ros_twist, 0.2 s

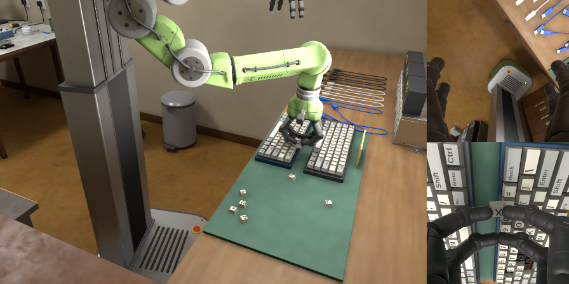R 506 -42 851, 0 6 -100, -99 17 1, 9, tips 18 -13 131, 18 13 131, -18 6 131, -18 -6 131. L 424 476 1116, 0 0 -100, 56 -83 0, 126, tips 18 74 147, 18 -74 147, -18 -74 147, -18 74 147. Base. Camera 429 -938 1378, -17 84 -52, 98 20 0

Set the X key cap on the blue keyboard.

right_twist: {linear: {x: -0.004, y: 0.070, z: 0.005}, angular: {x: -0.02, y: 0.01, z: -0.70}}
right_gripper: {position: 0.000}
right_thumb: {thumb_x: 0.000, thumb_y: 0.000, thumb_z: 0.000}
right_index: {index_x: 0.000, index_y: 0.000, index_z: 0.000}
right_middle: {middle_x: 0.000, middle_y: 0.000, middle_z: 0.000}
right_ring: {ring_x: 0.000, ring_y: 0.000, ring_z: 0.000}
left_twist: {linear: {x: 0.000, y: 0.000, z: 0.000}, angular: {x: 0.00, y: 0.00, z: 0.00}}
left_gripper: {position: 0.126}
left_thumb: {thumb_x: 0.000, thumb_y: 0.000, thumb_z: 0.000}
left_index: {index_x: 0.000, index_y: 0.000, index_z: 0.000}
left_middle: {middle_x: 0.000, middle_y: 0.000, middle_z: 0.000}
left_ring: {ring_x: 0.000, ring_y: 0.000, ring_z: 0.000}
cmd_vel: {linear: {x: 0.000, y: 0.000}, angular: {z: 0.00}}
